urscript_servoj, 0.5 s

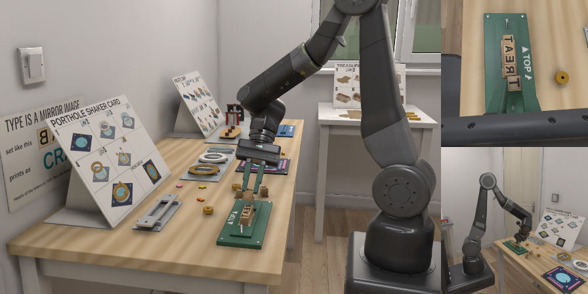R joints 15 23 102 39 67 -132, 417 -12 73, 7 59 -81, 99 9 14, 19. Torso joints 301. Base. Camera 179 961 452, 30 -92 -26, -95 -31 -1
servoj([0.2586, 0.4084, 1.7769, 0.6878, 1.1633, -2.3097])
rq_move(211)
set_torso([0.301])
set_base([0.000, 0.000, 0.0000])

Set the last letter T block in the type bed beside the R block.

servoj([0.2629, 0.4335, 1.8023, 0.6995, 1.1311, -2.3473])
rq_move(230)
